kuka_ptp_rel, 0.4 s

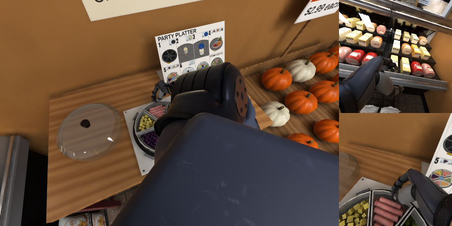R joints -36 17 39 116 50 -50 26, 329 -458 916, 35 41 -84, 72 -69 -4, 3, tips 15 36 123, 19 54 125, 6 53 123, -10 43 56, -22 42 51. L joints -14 63 -9 128 0 -61 136, 498 371 1046, 70 -33 -64, -42 -91 0, 52, tips 15 -13 124, 24 -80 125, 6 -80 125, -10 -40 66, -22 -39 60. Torso joints 833. Base. Head -68 58. Camera 77 -63 1530, 20 -48 -85, -92 -38 0

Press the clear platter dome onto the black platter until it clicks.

R: PTP_REL {A1 0.91, A2 -4.18, A3 8.74, A4 11.30, A5 -1.25, A6 -5.00, A7 14.73}
R: GRIP(6.6)
R: SET_thumb({thumb_x -0.1, thumb_y -0.1, thumb_z 1.0})
R: SET_index({index_x 3.7, index_y 3.9, index_z 1.1})
R: SET_middle({middle_x 0.0, middle_y 3.5, middle_z 1.5})
R: SET_ring({ring_x 0.4, ring_y -1.2, ring_z 6.5})
R: SET_little({little_x -0.1, little_y -2.3, little_z 5.9})
L: PTP_REL {A1 0.12, A2 -0.06, A3 -0.10, A4 -0.08, A5 0.00, A6 0.00, A7 -0.06}
L: GRIP(52.1)
